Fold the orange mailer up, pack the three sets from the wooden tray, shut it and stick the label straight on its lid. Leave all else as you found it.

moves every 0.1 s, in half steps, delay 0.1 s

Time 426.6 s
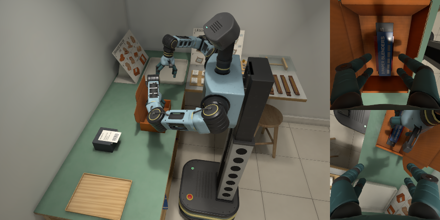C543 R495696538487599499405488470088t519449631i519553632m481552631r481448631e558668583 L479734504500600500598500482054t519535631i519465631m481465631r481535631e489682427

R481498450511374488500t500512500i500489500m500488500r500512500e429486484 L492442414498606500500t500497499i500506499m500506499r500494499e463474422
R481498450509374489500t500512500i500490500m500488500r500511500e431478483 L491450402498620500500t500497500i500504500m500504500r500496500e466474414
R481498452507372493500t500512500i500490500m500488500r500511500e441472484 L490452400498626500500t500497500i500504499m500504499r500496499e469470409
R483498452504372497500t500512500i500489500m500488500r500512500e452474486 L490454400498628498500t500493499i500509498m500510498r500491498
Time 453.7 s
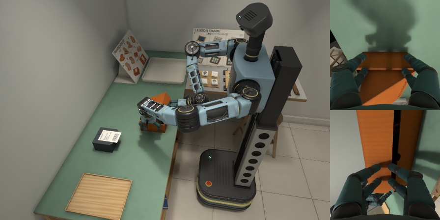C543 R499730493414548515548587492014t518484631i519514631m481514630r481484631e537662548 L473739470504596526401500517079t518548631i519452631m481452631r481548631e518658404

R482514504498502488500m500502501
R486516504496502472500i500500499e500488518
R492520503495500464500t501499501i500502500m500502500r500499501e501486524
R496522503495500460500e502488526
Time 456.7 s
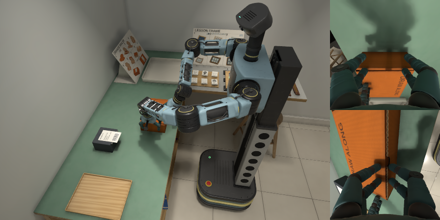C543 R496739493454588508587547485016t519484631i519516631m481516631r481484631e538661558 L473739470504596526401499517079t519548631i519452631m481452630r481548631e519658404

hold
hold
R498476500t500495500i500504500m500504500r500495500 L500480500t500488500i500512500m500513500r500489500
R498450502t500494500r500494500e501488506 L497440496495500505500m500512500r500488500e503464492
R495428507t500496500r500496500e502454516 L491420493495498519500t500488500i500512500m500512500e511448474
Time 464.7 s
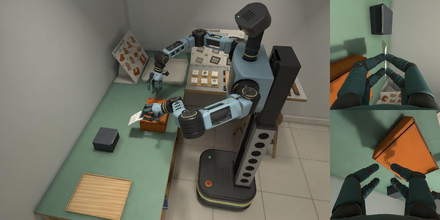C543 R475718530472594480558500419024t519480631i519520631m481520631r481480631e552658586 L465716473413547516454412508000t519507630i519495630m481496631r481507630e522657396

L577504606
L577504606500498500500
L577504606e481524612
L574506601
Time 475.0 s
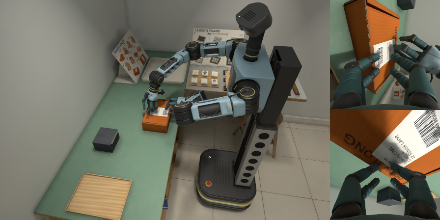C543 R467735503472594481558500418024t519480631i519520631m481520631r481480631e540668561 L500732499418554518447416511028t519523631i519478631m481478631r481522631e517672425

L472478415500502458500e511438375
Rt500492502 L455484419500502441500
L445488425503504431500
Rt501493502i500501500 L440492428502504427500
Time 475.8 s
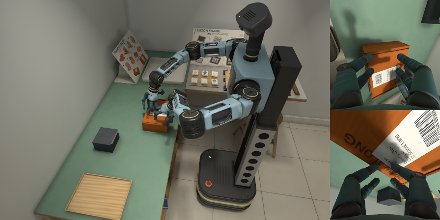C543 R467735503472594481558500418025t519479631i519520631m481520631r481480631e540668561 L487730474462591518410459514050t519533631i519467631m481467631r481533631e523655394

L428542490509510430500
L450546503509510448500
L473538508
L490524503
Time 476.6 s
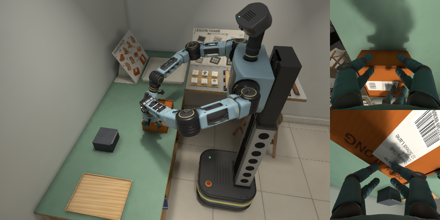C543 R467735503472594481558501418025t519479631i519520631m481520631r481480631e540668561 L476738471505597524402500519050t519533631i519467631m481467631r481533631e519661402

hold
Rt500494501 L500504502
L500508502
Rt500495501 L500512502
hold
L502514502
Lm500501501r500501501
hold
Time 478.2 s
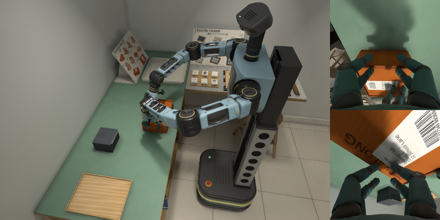C543 R467735503472594481558501419025t518479631i519520631m481520631r481480631e540668561 L476738471504597525402500519050t519533631i519467631m481466631r481532631e519662402

R504510501
R514508500 L502516500
R522508499
R530506498t501499501 L502516500r500503500
R534506497 Lm500503501
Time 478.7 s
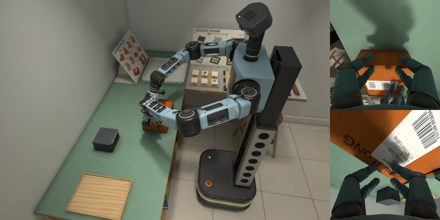C543 R469735502472594481558501419028t518476632i519520631m481520631r481480631e540668562 L476738471505597525402500519050t519533631i519467631m481466631r481532631e519662402

R534506497t502502500 L502514500
R530506496t502503500
Rt501504500
Rt501507499 Lr500503501
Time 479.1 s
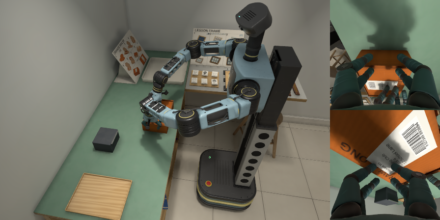C543 R473735502471594481558501419031t518474633i519520631m481520631r481480631e541668565 L476738471505597525402500519050t519533631i519467631m481466631r481533631e519662402

Rt502509498
Rt502510498
Rt502510497
Rt501510497 Lm500500499r500504501
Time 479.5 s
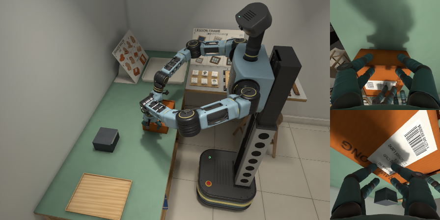C543 R474735502471594481558501419028t519476632i519520631m481520631r481480631e542667566 L475738472504597525402499519050t519533631i519467631m481468632r481532630e520662402

R504502499t501510497 L502514500m500498499
R506496499500500500500t501510497 L504518499r500505502
R510492497
R520492495i500499500 Lr500506502
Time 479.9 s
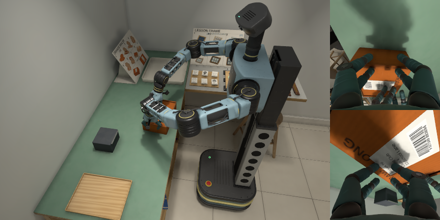C543 R474735502472594481558501419022t520483630i519521631m481520631r481480631e542667566 L475738472503597525402498519050t519533631i519467631m481467631r481531630e520662401

R525496494t499498501
R528504496t499494502 L502518500495500495500r500506502
R522508495 Lr500506503
Lr500507503
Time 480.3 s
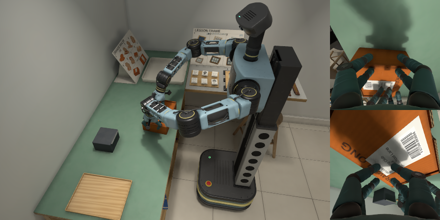C543 R478735501471594481558502419022t519482630i519520631m481520631r481480631e542667568 L475739472502597525402498519050t519533631i519467631m481467631r481532630e520662401

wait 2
Lr500508502
Lr500509502
hold
Lr500510503
R498502502
R496502503 Lr500511503
Lr500511502
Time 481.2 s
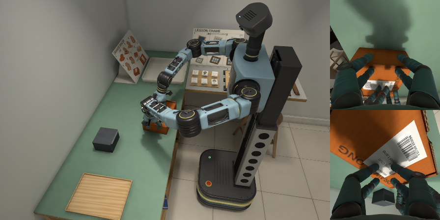C543 R479735500471594481558501419023t519480631i519520631m481520631r481480631e542667568 L475738472502597525402497519050t519533631i519467631m481467631r481531631e520662401

R496502503
Lr500512502
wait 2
Lr500513502
R498504500
R502504500
R510506499 L502520500r500514501
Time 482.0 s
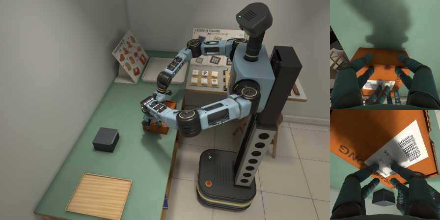C543 R479735501471594481558501419023t519480631i519520631m481520631r481480631e542667568 L475738472502597525402497519050t519533631i519467631m481467631r481531631e520662401

R518506496
R522504495
R522504497
R522504497t500500501i500501500 Lr500514502
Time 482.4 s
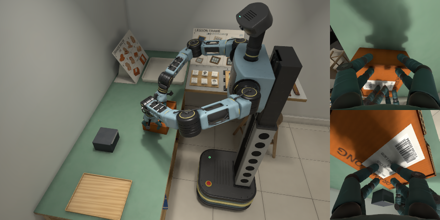C543 R481736500471594481558502419024t519480631i519520631m481520631r481480631e543667569 L476738472502597525402497519050t519533631i519467631m481467631r481532631e520662401

R524506495
R524506495
R524506495t500501500 Lr500515502
R524506495
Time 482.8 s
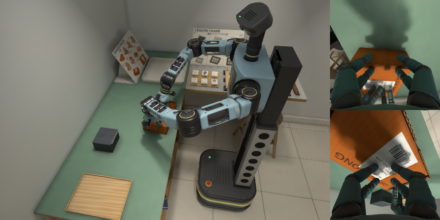C543 R484736499471594481558502419026t518478632i519520631m481520631r481480631e543667570 L476738472502597525402497519050t519533631i519467631m481467631r481532631e520662401

R524504495t500502499
R524504495
R520504497
R512504498t501501500 Lr500516502
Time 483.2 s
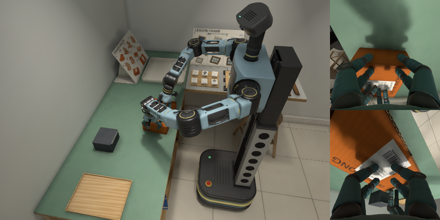C543 R488736498471594481558502419024t518480631i519520631m481520631r481480631e544668571 L476738472502597525402497519050t519533631i519467631m481467631r481532631e520662401

R506504499
hold
hold
Lr500516502
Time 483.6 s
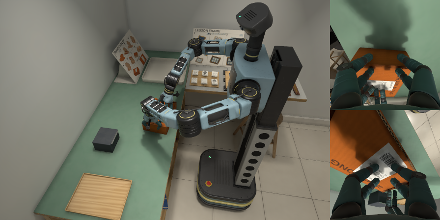C543 R490736498471594481558502419024t519480631i519520631m481520631r481480631e544668572 L476738472502597525402497519050t519533631i519467631m481467631r481532631e520662401

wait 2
R500506500500500500500 Lr500517502
R502508500501500504500
R506510499501500508500
R508510499503500510500
R508510499503500510500
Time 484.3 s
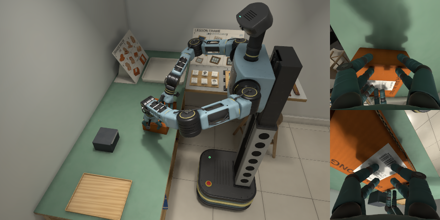C543 R490736498469593482558503419024t519480631i519520631m481520631r481480631e544668572 L476738471502597525402497519050t519533631i519467631m481467631r481533631e520662401

Lr500517501
hold
Ri500504502
Ri500505503
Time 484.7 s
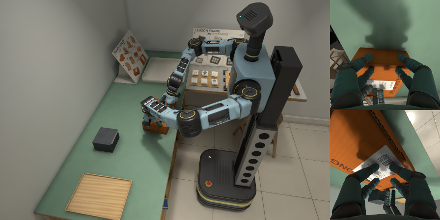C543 R491736497465592483558507419020t519481631i519517629m481520631r481480631e544668572 L476738471502597525402497519050t519533631i519467631m481467631r481533631e520662401

Rt500499500i500506503
Ri500507503
Ri500508503
hold
Ri500509503
Ri500510503
R499492504t500488500i500524502m500512500r500488500 L500498498
R499456508t500487500i500528501m500513500r500487500 L501460496
R507430521i500529501 L507426481r500516500
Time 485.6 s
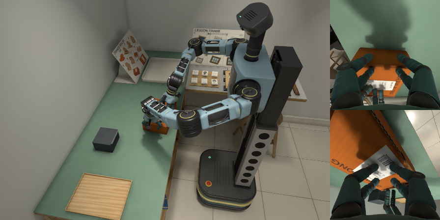C543 R492736497466592483558507419027t519477631i519519630m481523631r481477631e545668573 L476738471503597525402498519050t519533631i519467631m481467631r481534632e520662401

R522416545i500509500 L520400457r500499499
R540426571i500495499r500498500 L537398430r500488499
R549444592i500490499 L544410411r500487499e547460419
R549460604 L543420401r500491499e557462415
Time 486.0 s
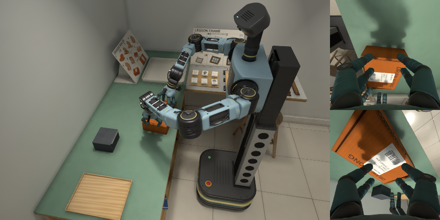C543 R493725503465592483558507419058t519467631i519541632m481533631r481467631e548662580 L477726466504597524402500519050t519533631i519467631m481467631r481543632e522657394

R547470609e579476588 L540426398
R547474609i500498500 L535440414
R551472608 L525460444
R551472610 Lr500499500
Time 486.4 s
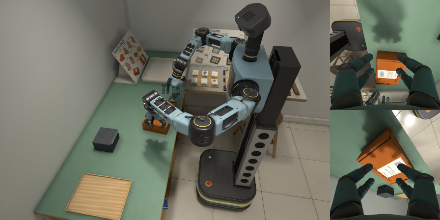C543 R501719519465592483558507419051t519467631i519534631m481533631r481467631e560659594 L483714451504597524402499519050t519533631i519467631m481467631r481534631e532651381

R552474612 L507494491
R550474612
R549474610
R543476591
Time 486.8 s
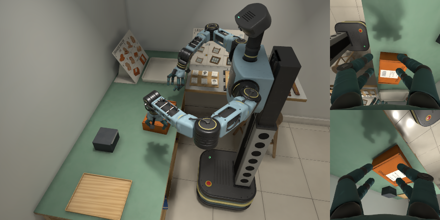C543 R509715537465592483558507419051t519467631i519533631m481533631r481467631e577657605 L485712447505597524402500519050t519533631i519467631m481467631r481534631e534651378

R530486558
hold
R505498509
hold
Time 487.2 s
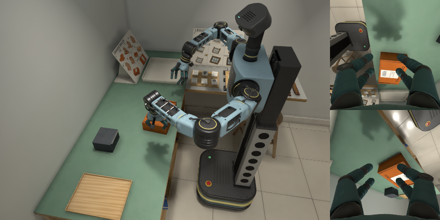C543 R514712548465592483558507419051t519467631i519533631m481533631r481467631e590656609 L485712447505597523402500519050t519533631i519467631m481467631r481534631e534651378

hold
hold
hold
L504498499
R504498499 L504498499
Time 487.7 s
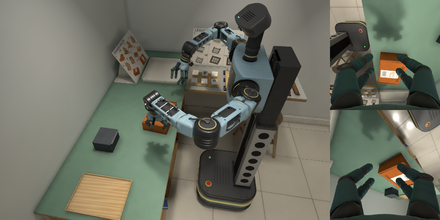C543 R514712548465592483558507419051t519467631i519533631m481533631r481467631e590656609 L485712447505597523402500519050t519533631i519467631m481467631r481534631e534651378

R506498499
L504498499
hold
hold
hold
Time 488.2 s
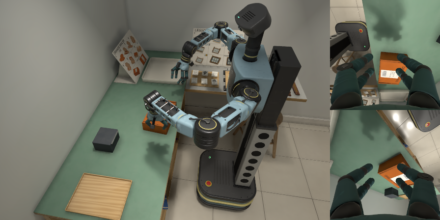C543 R515712548465592483558507419051t519467631i519533631m481533631r481467631e590656609 L485712447505597523402500519050t519533631i519467631m481467631r481534631e534651378

hold
hold
hold
hold
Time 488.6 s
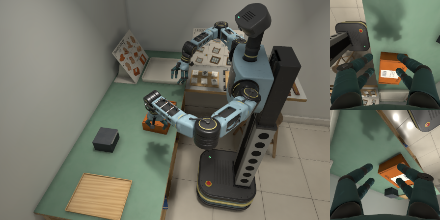C543 R515712548465592483558507419051t519467631i519533631m481533631r481467631e590656609 L485712447505597523402500519050t519533631i519467631m481467631r481534631e534651378

hold
hold
hold
hold
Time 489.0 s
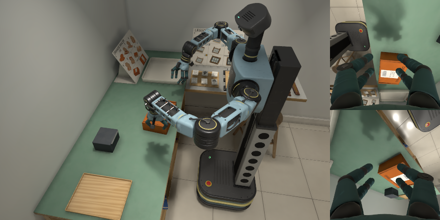C543 R515712548465592483558507419051t519467631i519533631m481533631r481467631e590656609 L485712447505597523402500519050t519533631i519467631m481467631r481534631e534651378

done
